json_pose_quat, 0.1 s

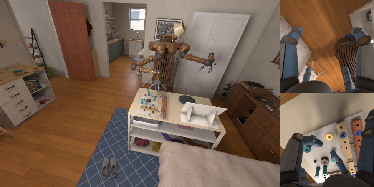R 401 -417 917, 0 0 -100, 98 -17 0, 47, tips 0 -33 163, 145 0 159, 0 33 163, -145 0 158. L 249 667 1080, 0 0 -100, 95 -31 0, 195, tips 0 110 179, 110 0 179, 0 -110 179, -110 0 179. Base. Camera 1699 -1247 1790, -78 34 -53, 37 93 6
{"right": {"position": [0.401, -0.417, 0.917], "rotation": [0.000, -0.766, -0.643, 0.002], "gripper": 0.047, "thumb": [0.000, -0.033, 0.163], "index": [0.145, 0.000, 0.159], "middle": [0.000, 0.033, 0.163], "ring": [-0.145, 0.000, 0.158]}, "left": {"position": [0.249, 0.667, 1.080], "rotation": [0.001, -0.809, -0.588, -0.001], "gripper": 0.195, "thumb": [0.000, 0.110, 0.179], "index": [0.110, 0.000, 0.179], "middle": [0.000, -0.110, 0.179], "ring": [-0.110, 0.000, 0.179]}, "base": [0.000, 0.000, 0.000]}

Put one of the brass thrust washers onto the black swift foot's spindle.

{"right": {"position": [0.412, -0.411, 0.886], "rotation": [0.000, -0.766, -0.643, -0.001], "thumb": [0.000, -0.034, 0.163], "index": [0.147, 0.000, 0.158], "middle": [0.000, 0.034, 0.163], "ring": [-0.147, 0.000, 0.158]}, "left": {"position": [0.250, 0.667, 1.079]}}
